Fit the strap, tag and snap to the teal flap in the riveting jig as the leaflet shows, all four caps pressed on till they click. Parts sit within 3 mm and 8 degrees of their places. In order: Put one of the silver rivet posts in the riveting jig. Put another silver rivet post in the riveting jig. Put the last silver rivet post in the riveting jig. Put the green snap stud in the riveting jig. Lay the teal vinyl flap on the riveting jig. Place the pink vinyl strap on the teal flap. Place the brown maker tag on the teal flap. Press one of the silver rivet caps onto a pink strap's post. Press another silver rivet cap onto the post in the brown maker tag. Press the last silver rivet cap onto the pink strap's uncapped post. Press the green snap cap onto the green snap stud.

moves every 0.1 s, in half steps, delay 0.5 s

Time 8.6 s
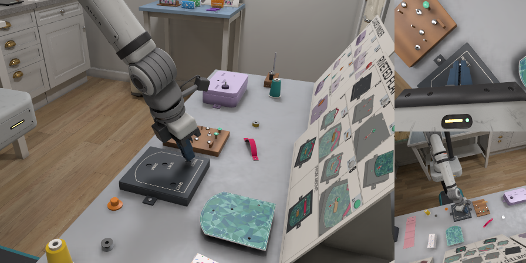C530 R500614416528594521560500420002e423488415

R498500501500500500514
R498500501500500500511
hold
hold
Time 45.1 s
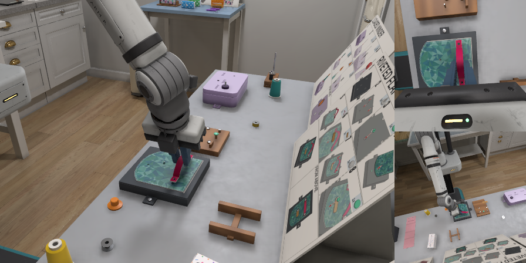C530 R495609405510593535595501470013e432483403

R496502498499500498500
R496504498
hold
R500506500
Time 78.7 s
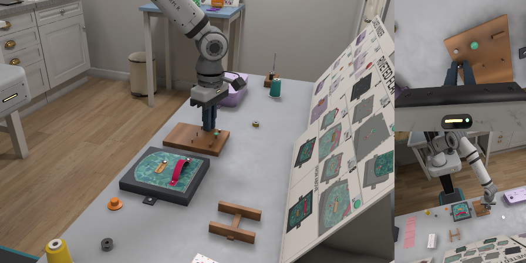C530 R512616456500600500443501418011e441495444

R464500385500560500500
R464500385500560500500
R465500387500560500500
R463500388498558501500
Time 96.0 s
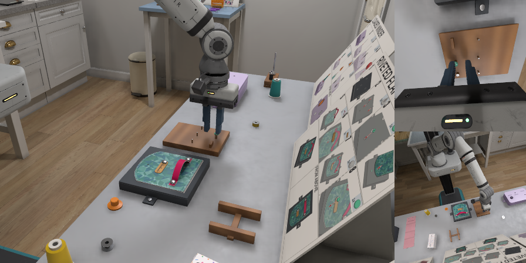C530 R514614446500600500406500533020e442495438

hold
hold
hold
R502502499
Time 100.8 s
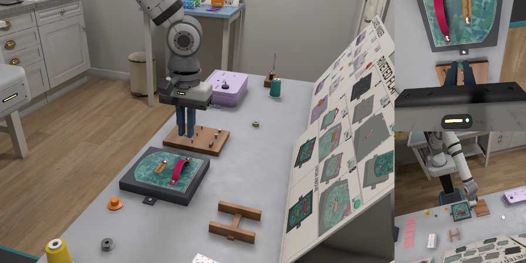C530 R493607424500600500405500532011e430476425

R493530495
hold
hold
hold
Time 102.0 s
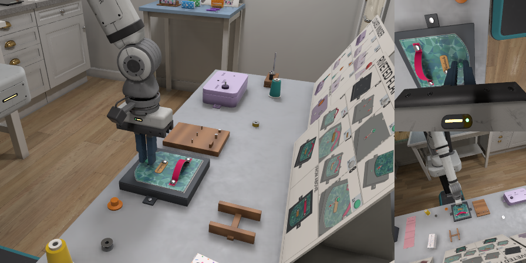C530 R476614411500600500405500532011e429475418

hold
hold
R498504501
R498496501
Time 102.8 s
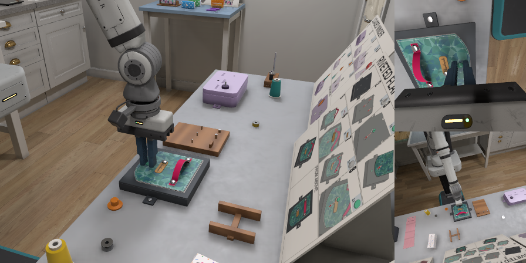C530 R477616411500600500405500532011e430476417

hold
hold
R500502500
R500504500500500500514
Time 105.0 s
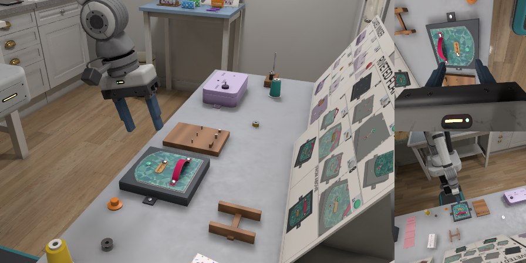C530 R476591411530595496410529531069e408457421

hold
hold
hold
hold
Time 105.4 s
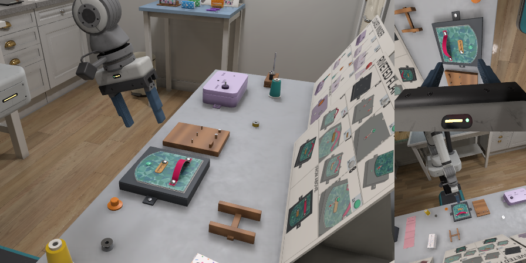C530 R477590411532595496410531531070e407456421

hold
hold
hold
hold
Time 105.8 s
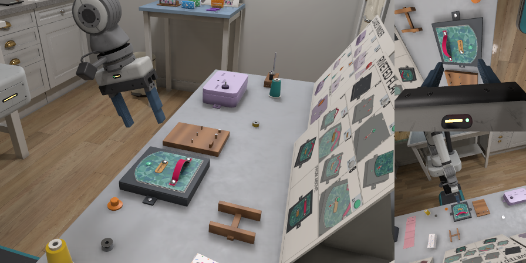C530 R477590411531595496410531531070e407456421

hold
hold
hold
hold
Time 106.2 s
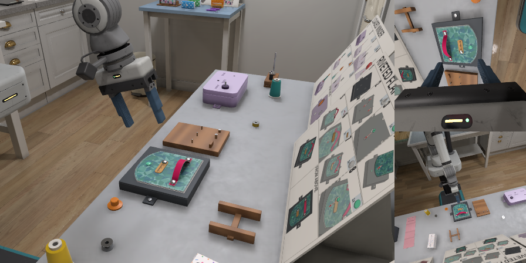C530 R477590411531595496410531531070e407456421

done
